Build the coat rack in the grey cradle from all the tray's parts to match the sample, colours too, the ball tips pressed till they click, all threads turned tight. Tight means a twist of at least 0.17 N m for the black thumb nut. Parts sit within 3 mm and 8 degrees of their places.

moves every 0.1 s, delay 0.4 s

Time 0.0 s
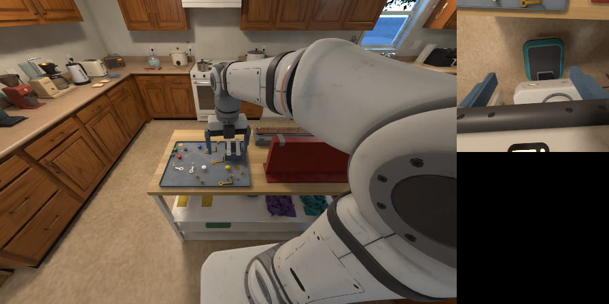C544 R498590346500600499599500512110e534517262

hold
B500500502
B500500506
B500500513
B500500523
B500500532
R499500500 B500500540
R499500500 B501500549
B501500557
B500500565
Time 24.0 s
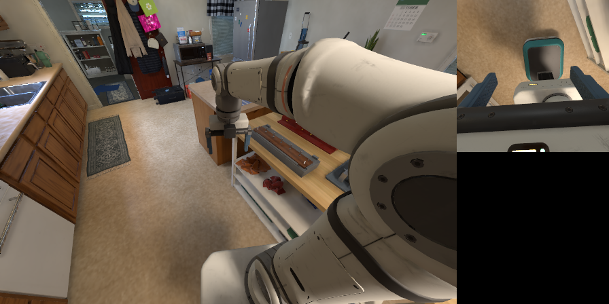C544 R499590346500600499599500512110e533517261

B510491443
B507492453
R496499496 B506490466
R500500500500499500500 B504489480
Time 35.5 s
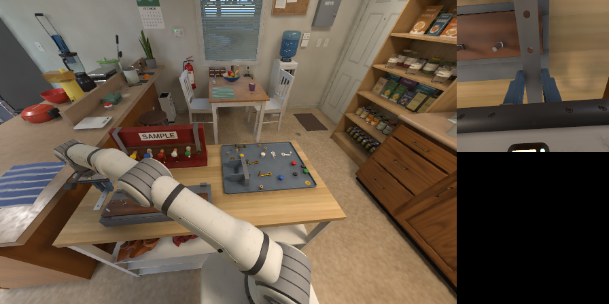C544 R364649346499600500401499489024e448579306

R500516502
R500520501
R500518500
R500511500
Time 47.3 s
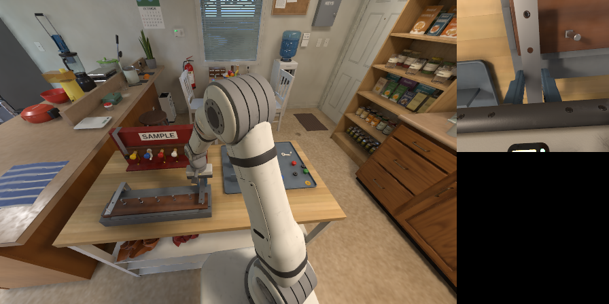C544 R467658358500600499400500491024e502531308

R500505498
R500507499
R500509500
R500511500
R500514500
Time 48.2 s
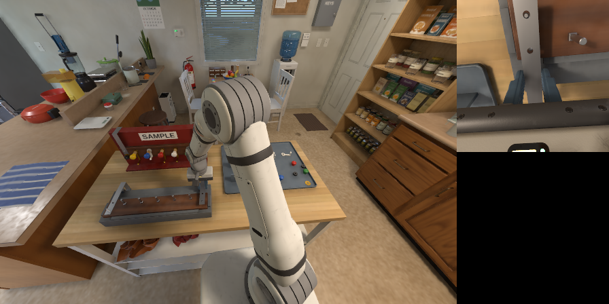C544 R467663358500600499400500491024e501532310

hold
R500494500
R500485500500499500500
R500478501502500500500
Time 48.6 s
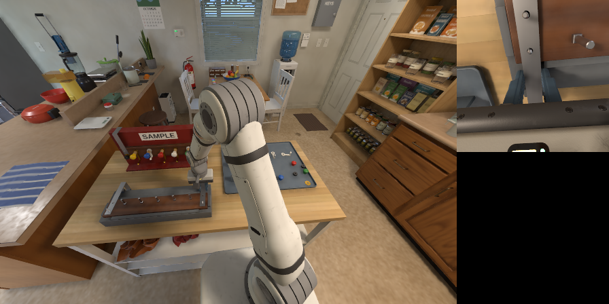C544 R467666358500600500400500491024e499534312

R500478500502500500500
R499486501
R500494501
hold
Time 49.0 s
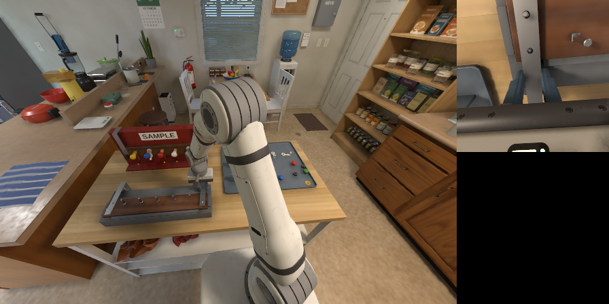C544 R467665358500600499400500491024e501533310

hold
R500504500
R500508500
R500510499
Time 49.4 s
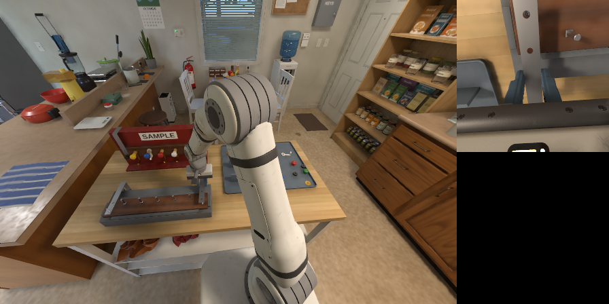C544 R467658358500600501400500491024e503530307

R500509499
R500511500
R500513500
R501512500
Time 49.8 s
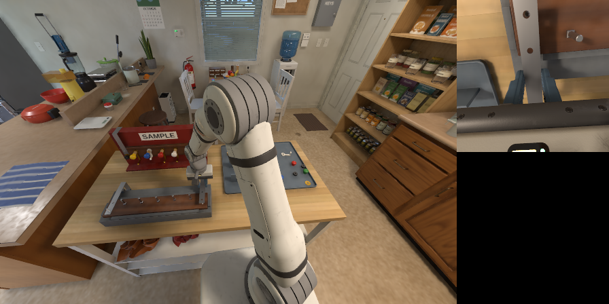C544 R467660358500600501400500491024e502531308

R500508500
hold
R500501500
hold
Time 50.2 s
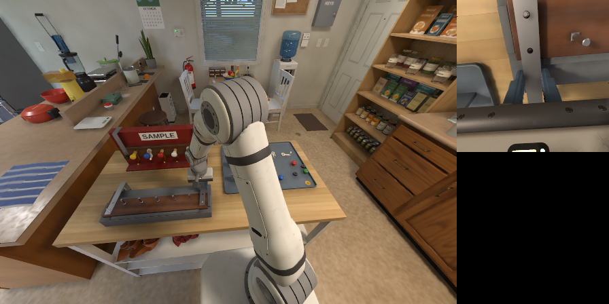C544 R467665358500600501400500491024e500533311

hold
R500502500500500500523
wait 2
R500501499
hold
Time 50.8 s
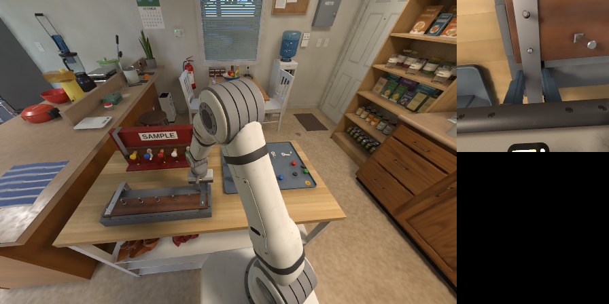C544 R467667358500600502400500491024e499534312

hold
R500499500
R500496500
R500490500
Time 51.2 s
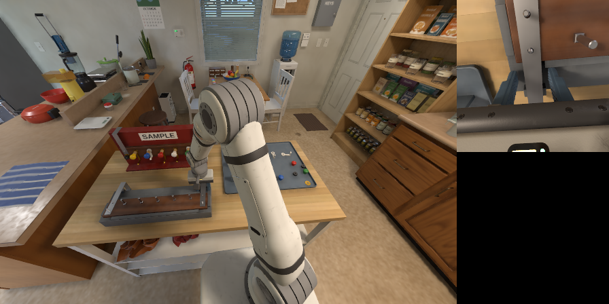C544 R467667358500600502400500491045e499534312

R501485501500502500500
R503486505500508500500
R507491512500517500500
R511496520500528500500
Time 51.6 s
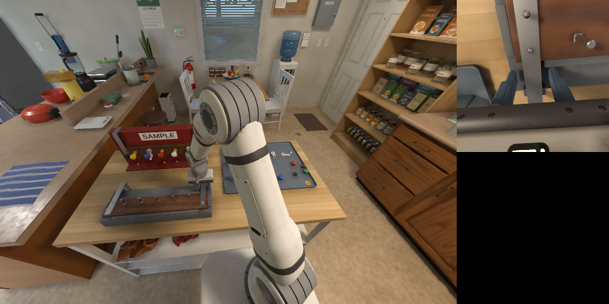C544 R468666358500600502400500491047e500533311

R515499528500539500500
R518500532500547500500
R519500534500550500500
R520500534500551500500
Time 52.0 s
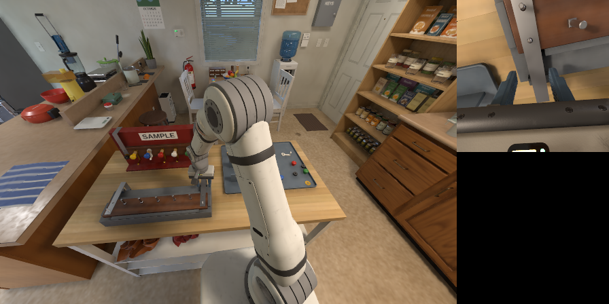C544 R469661360500600502400500503047e502532310

R520500535500551500500
R520500535500551500500
R519500535500551500500
R519500534500551500500
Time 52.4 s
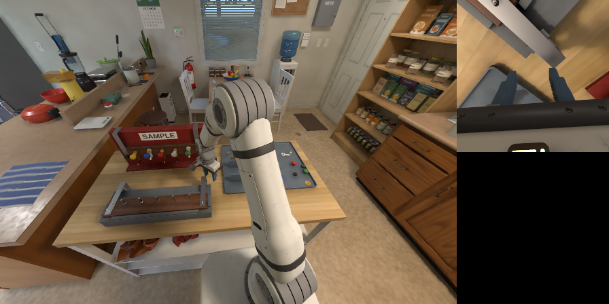C544 R476661373501600501420500561047e505534316

R520500534500551500500
R520499534501550500500
R520500534501550500500
R519500534501551500500
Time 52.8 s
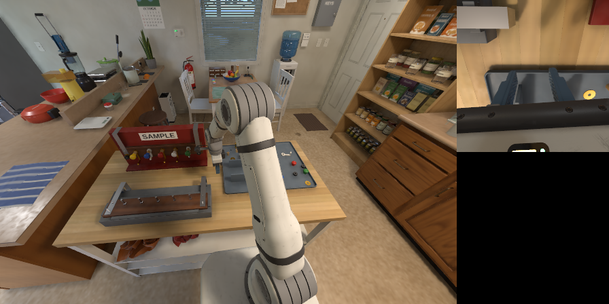C544 R484661387502600500481501598047e508539325

R519500535500551501500
R519502535500551501500
R520506534501551500500
R519510532501549499500
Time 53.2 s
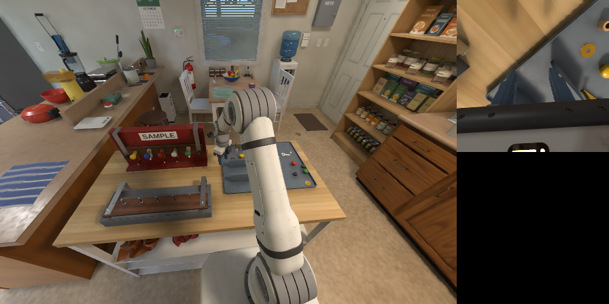C544 R492661401501600499551500586047e512544332

R517513530501545500500
R514513525501537500500
R510510517500525500500
R505505509500514500500
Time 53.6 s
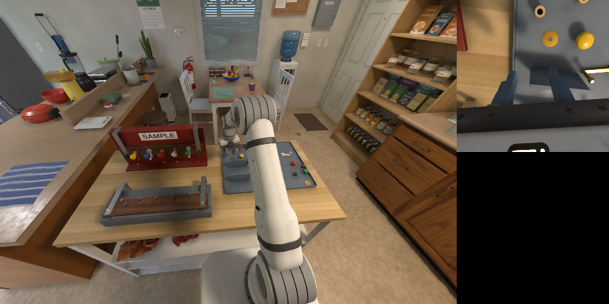C544 R501663417500600499598500521047e515552341

hold
hold
hold
hold
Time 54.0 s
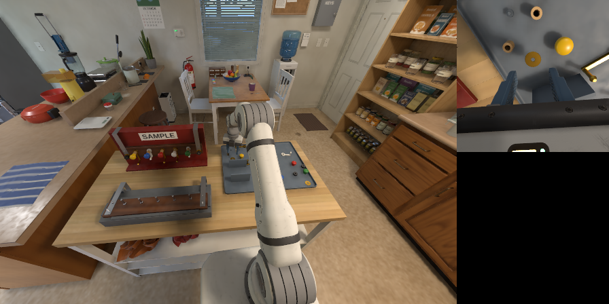C544 R506667426500600499597499477047e518560348

R500500500500494500500
R500500500500485500500
R500500500500471500500
R500500500500459500500
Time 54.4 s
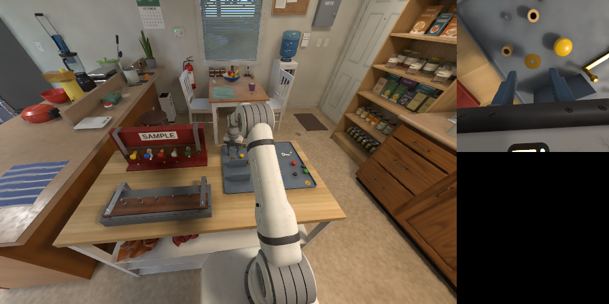C544 R506668427500600499596500472047e518561349

R500501500500451500500
R500502500500448500500
R500506500500449500500
R500509500500453500500
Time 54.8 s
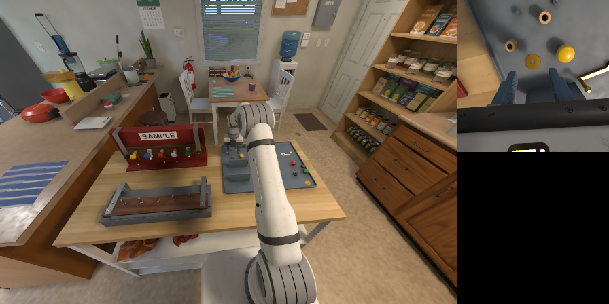C544 R506668427500600499600500501047e518561349

R500509500500464500500
R500509500500477500500
R500515499500489500500
R500523499
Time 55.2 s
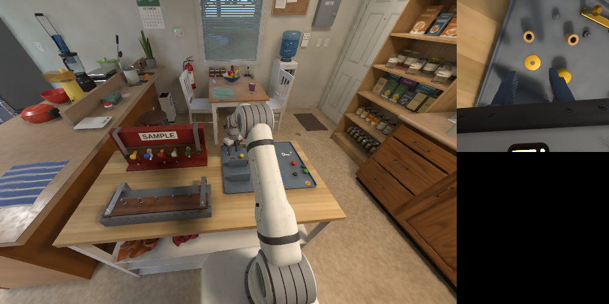C544 R506669427500600499574500567047e518562349

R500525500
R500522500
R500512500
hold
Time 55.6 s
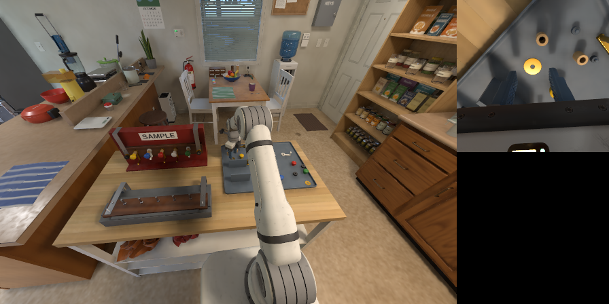C544 R506675427500600499552501586047e518564351

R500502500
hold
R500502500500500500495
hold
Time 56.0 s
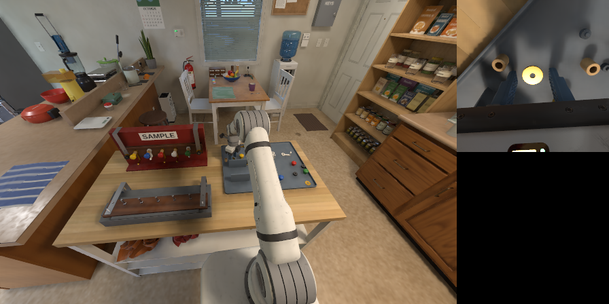C544 R506682427500600499552500585047e517569354

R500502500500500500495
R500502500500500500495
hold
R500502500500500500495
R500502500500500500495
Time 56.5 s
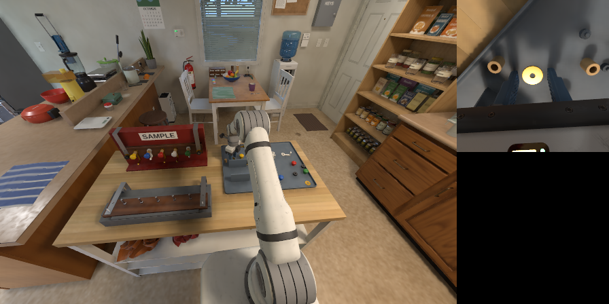C544 R506682427500600499552500586042e517569353

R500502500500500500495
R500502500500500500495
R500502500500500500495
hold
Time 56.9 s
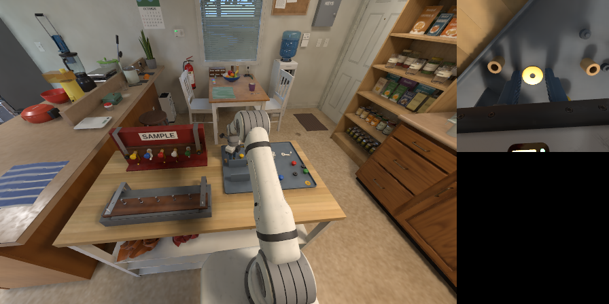C544 R506682427500600499552500586033e517569353

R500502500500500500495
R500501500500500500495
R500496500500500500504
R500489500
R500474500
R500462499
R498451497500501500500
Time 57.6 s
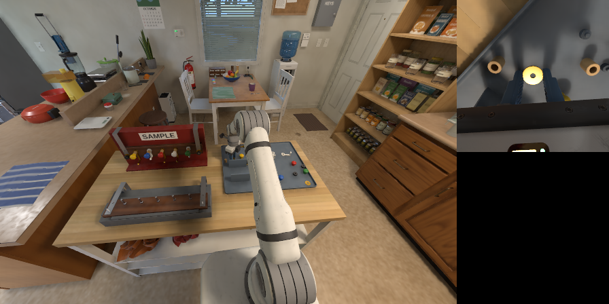C544 R506682427500600499552500586029e517569353

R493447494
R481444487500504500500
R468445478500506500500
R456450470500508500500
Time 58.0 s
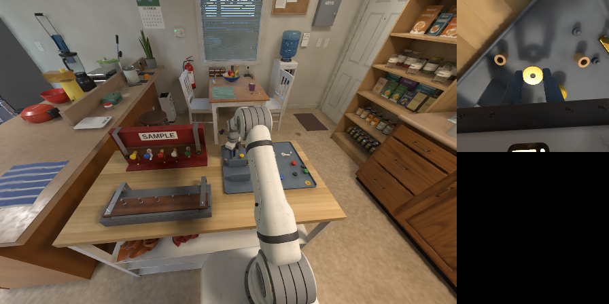C544 R506673427500600499552500586029e518564350

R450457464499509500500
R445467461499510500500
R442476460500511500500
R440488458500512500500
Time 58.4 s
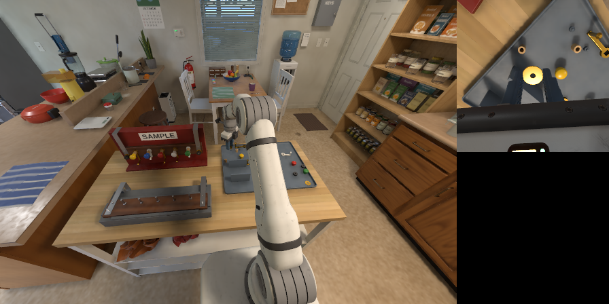C544 R499650422500600500556500583029e516551340

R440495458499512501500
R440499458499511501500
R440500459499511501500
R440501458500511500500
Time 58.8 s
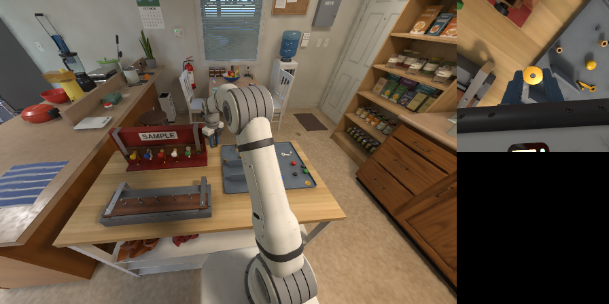C544 R480637409501600500566500575029e507541327

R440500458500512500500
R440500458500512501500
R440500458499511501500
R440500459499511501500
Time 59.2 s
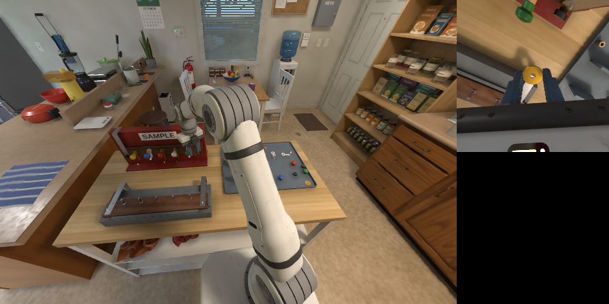C544 R452635389501600500579500562029e498538318

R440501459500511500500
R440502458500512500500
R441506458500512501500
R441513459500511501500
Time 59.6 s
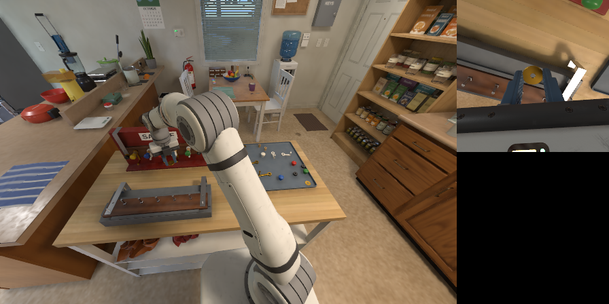C544 R427635372501600500588500548029e487540312

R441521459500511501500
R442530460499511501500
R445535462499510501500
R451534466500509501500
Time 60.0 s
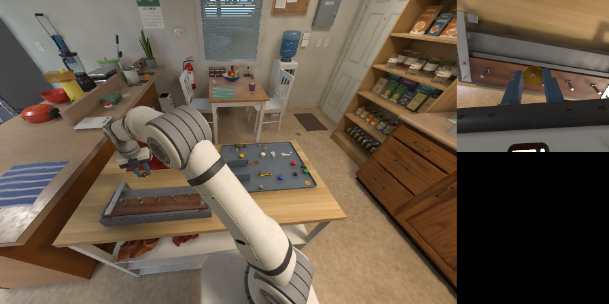C544 R402636355501600500595499532029e474545306

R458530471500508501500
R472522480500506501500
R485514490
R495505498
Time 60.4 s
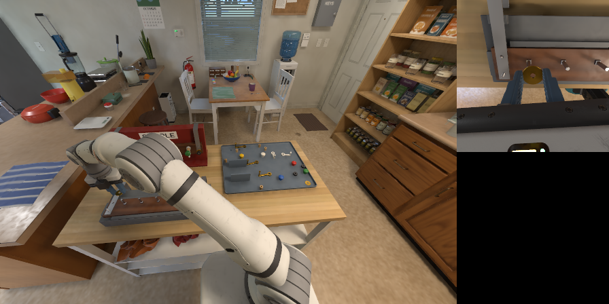C544 R381645341501600499598499519029e458559301

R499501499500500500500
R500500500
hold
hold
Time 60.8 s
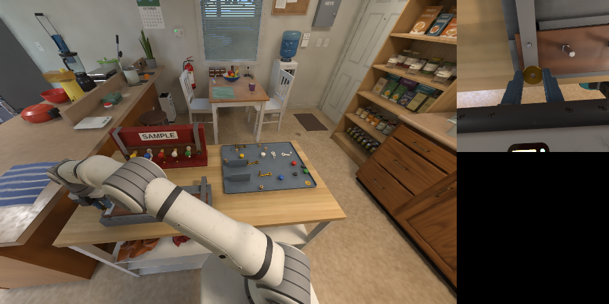C544 R366657330500600500600500509029e449570298

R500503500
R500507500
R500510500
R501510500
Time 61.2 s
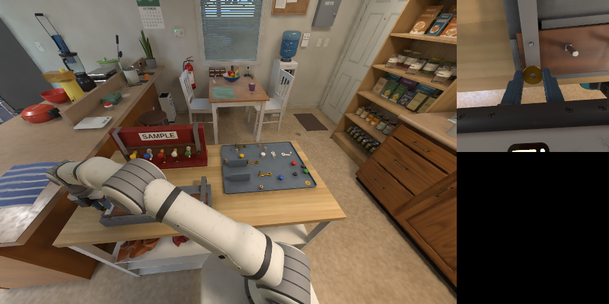C544 R365657330500600500600500509029e448571298

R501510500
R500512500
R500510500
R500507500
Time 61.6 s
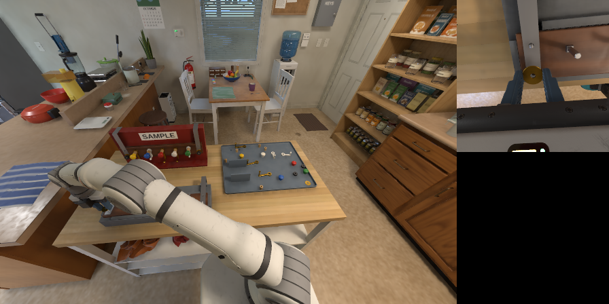C544 R365660330500600500600500509029e448572298

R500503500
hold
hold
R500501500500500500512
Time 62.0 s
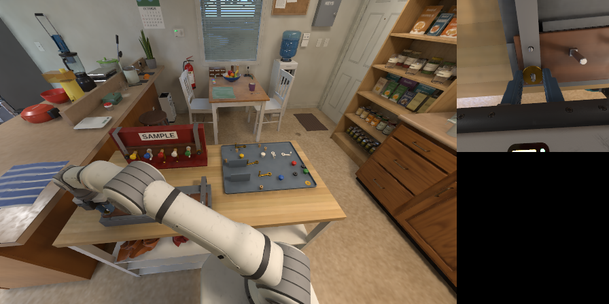C544 R365664330500600500600500509029e447574298

hold
hold
R500500500
R500497500
R500492500
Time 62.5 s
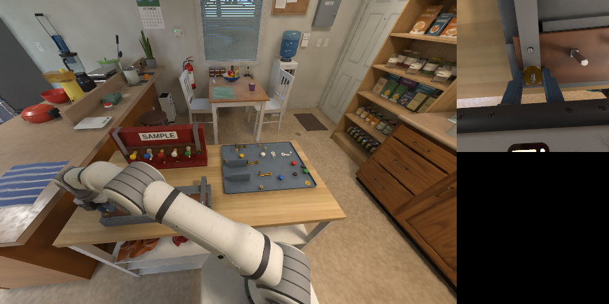C544 R365665330500600500600500509031e447574299

R503483500
R508474501
R520472504
R535476508
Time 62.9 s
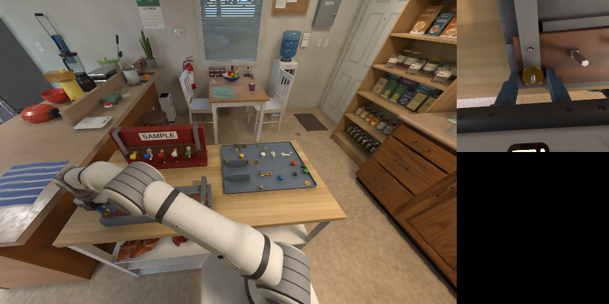C544 R366665330500600500600500509041e447574299

R552484511
R563492513
R569497513
R570499514
